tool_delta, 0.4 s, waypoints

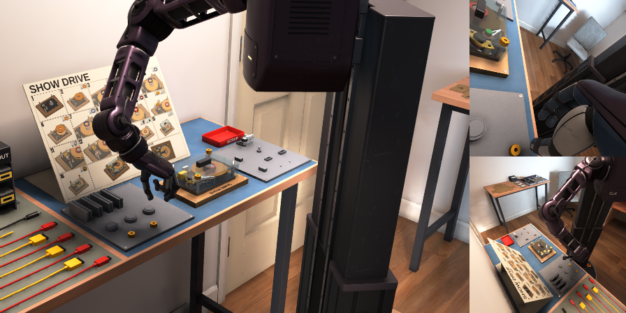R -133 667 1237, 0 100 0, 99 0 14, 22, tips 12 22 105, 20 57 105, 5 57 106, -8 34 56, -18 33 50. Base. Camera 754, 2 41 91, 100 -6 0

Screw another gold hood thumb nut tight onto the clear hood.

R490490523500500480499t500500500i499500500m500500500r500500500l500500500 B500500500
